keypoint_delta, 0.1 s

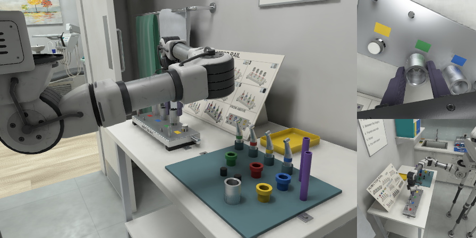R -30 294 957, 0 100 -1, -91 0 42, 34. Base. Camera 370, -1 32 95, 100 5 0

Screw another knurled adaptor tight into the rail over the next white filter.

R500504500493500503507500497 B500500500
